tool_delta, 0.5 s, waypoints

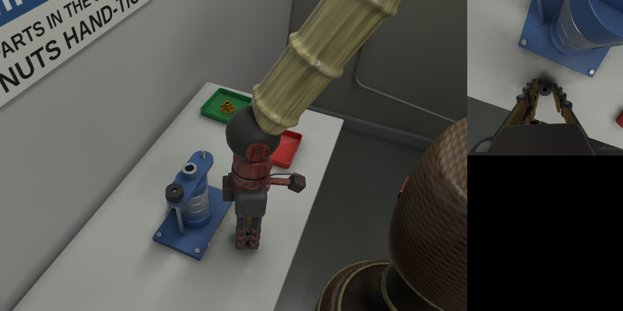R 28 646 387, -1 100 0, -1 0 100, 31. Camera 670, 0 73 68, 100 0 0

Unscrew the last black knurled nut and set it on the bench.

R500500496500500500512
